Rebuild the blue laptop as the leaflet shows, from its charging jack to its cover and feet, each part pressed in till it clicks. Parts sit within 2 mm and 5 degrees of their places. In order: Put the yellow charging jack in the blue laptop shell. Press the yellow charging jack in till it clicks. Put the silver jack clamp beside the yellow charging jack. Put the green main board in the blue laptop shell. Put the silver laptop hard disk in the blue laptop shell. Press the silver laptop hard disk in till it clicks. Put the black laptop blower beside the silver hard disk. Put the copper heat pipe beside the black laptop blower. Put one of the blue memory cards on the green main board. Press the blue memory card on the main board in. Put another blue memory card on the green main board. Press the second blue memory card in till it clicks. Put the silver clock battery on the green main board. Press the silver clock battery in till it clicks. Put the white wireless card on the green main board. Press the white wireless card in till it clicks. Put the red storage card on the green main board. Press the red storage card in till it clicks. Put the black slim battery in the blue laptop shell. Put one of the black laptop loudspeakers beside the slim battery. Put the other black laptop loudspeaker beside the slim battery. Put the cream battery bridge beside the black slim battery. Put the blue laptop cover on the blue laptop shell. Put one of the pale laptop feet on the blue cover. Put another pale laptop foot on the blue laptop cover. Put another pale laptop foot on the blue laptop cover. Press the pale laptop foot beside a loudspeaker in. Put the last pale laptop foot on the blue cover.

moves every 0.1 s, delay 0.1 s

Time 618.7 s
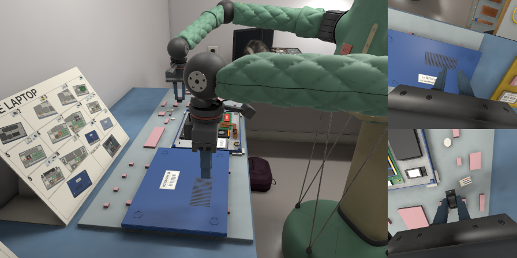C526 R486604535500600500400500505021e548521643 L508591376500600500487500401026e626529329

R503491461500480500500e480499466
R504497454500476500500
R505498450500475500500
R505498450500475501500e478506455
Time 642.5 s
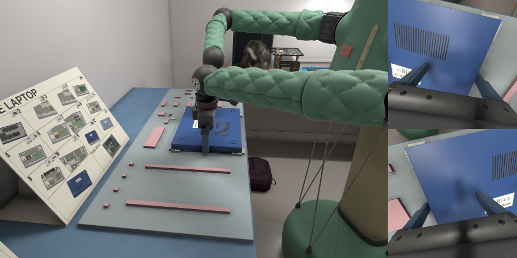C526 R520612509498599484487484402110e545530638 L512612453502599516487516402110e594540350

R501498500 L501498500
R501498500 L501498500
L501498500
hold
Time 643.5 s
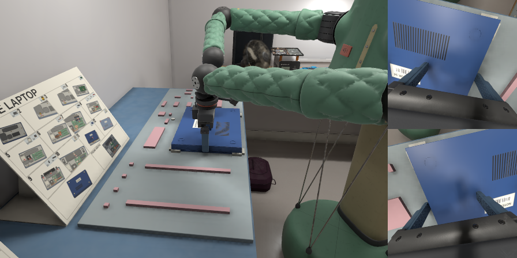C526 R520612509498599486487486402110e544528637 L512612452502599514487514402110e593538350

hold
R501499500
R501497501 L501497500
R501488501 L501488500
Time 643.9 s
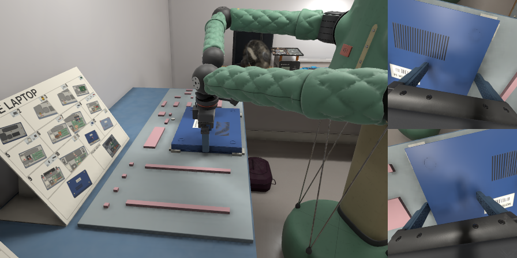C526 R520612508498599486487486402110e544528637 L512612452502599514487514402110e593538350

R499478500 L501477498
R491474499501498500500 L503472490499500500500
R480476499502496500500e495491490 L504473479
R466484498503494500500e491493482 L506479465498500500500
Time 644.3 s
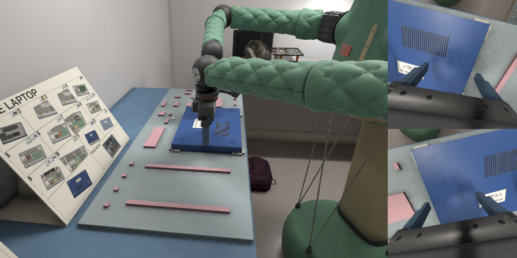C526 R518604508498599487489487402110e544525637 L513604450502599513487513402110e595535348

R454494498505492500500e487498475 L507486453497500501500e523493481
R448498497506490501500e484501469 L508490448497500501500e527494480
R448499498506490501500e484503468 L509491447497500500500e529497480
R452501499505491500500e485506469 L510491446497500500500e528499482
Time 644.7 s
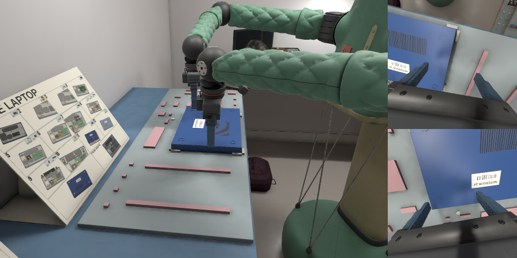C526 R499600507500600493500493400110e540522629 L516597432501599510487510401110e607531339

R461505499504492500500e487507471 L509490448497500500500e527498483
R474512500502495501500e490509478 L509490449497500500500
R486517502501497501500 L509490449496500501500
R495517502 L509490449496500501500
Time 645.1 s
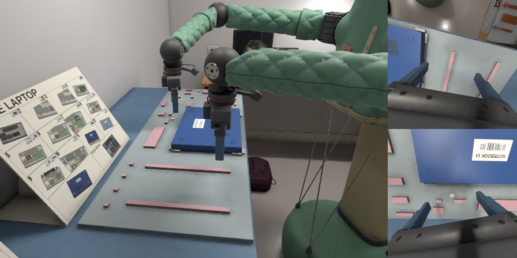C526 R482602506501600499511499401110e536523619 L519594411501600507487507401110e622530331

R499512501 L509491450497500500500
R500506501 L507492457497500500500
L506493466
R501500501 L504494478
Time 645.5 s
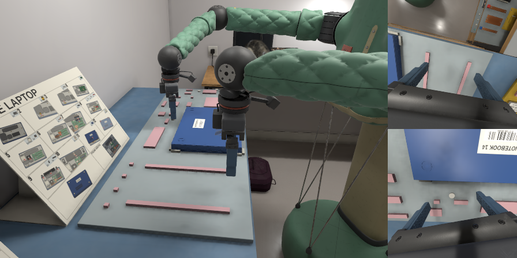C526 R480609506500600500513500401110e535526618 L524591386500600502486502401110e635530325

L503496488499500500500
L501497495
hold
hold
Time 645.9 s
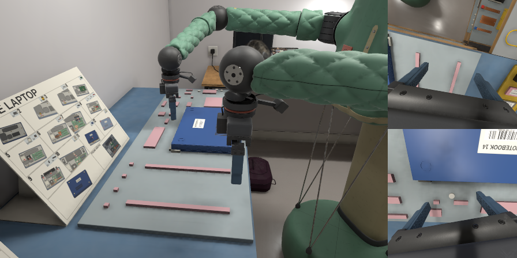C526 R480609506500600500513500401110e535527618 L525589379500600501486501401110e639530323

R501499501
hold
hold
L501498502
R501498502 L501498503
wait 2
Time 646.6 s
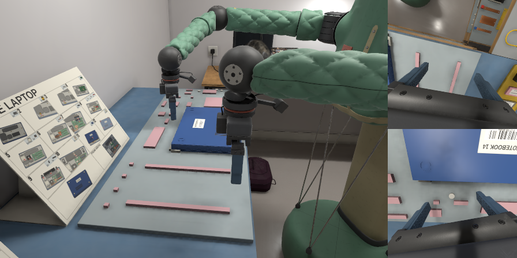C526 R480609506500600500513500401110e535527618 L525589379500600501486501401110e639530324

R501499501
hold
R501500501500500500460
R501502501500500500460
R501505501500500500460
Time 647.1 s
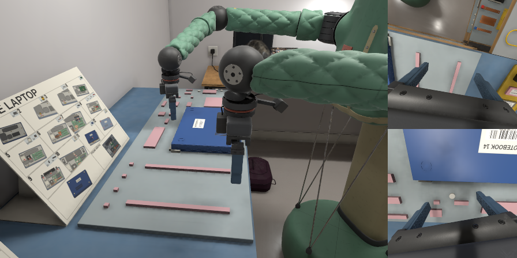C526 R480610506500600500513500401110e535527618 L525589380500600501486501401110e639530324

R501507502500500500460
R501507502500500500460
R501506502500500500460
R501505501500500500460
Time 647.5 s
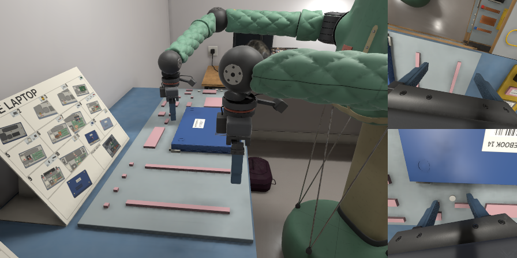C526 R480613506500600500513500401056e535529617 L525589380500600501486501401110e639530324

R500504501
R500503501
R501501501
hold
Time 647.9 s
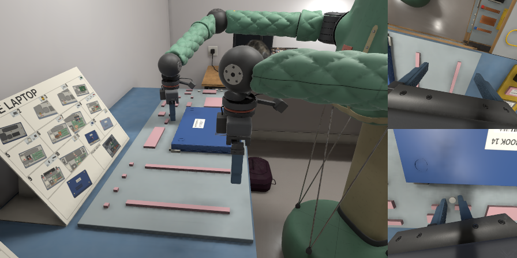C526 R480616506500600500513500401027e535530617 L525589380500600501486501401110e639530324

R501499501
hold
hold
hold
R501498501500500500474
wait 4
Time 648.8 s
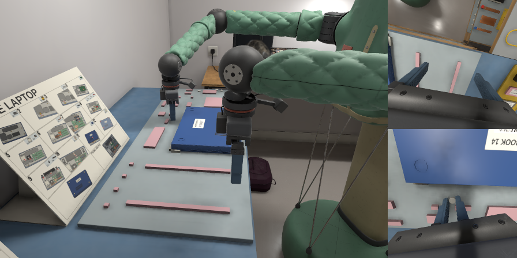C526 R480616506500600500513500401015e535530617 L525589380500600501486501401110e639530324

hold
R501493501
R501484501e498495494
R501474499e498490493
R502467494e497489490
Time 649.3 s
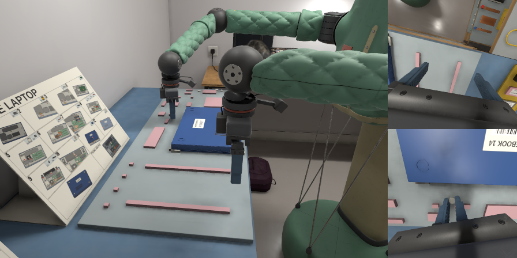C526 R480613506500600500513500401014e535528617 L524589380500600501486501401110e639530324

R505471483e494490481
R506480471
R508489459
R508495454e487504457
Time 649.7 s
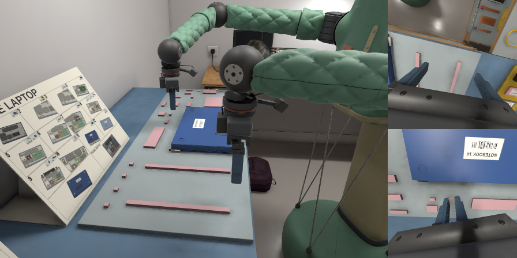C526 R481601498500600500513500401014e534523612 L525589380500600500486500401110e639530323

R509497451e488503454
R510497451e489502451
R510497451
R510496450
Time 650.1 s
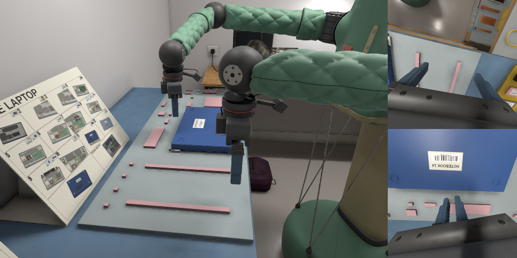C526 R485600477501600501513500401014e529522594 L524590379500600501486501401110e639530324

R509497453e494506450
R508498458e496505453 Le492498503
R507502468e497510462
R506509480e498513473
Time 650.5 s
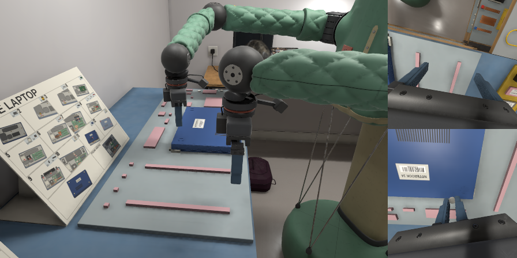C526 R489600456500600501513501401014e528522576 L525590379500600501486501401110e639529324

R503511490
R501509497
R501506500
R501503501
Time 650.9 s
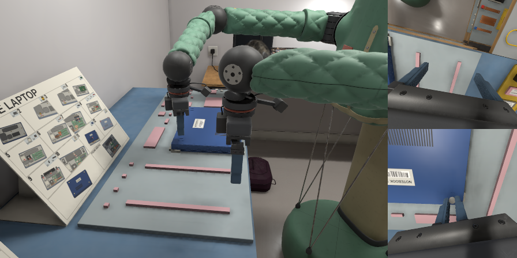C526 R490604450500600500513500401014e527525570 L524589380500600501486501401110e639529324

hold
R501499501
hold
hold
R501502501
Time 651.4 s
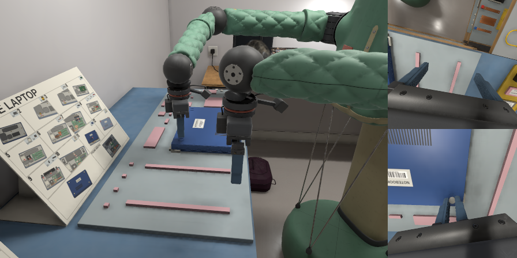C526 R490605450500600500513500401014e527526569 L525589379500600501486501401110e639529324

R502506501
R502506501
R501504501
R501502501
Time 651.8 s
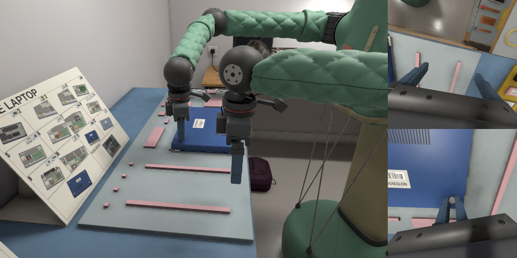C526 R491608450500600500513500401014e527527569 L525589380500600501486501401110e639529324

R501500501
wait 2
R501503501
R501505501
R501507501
R501509501
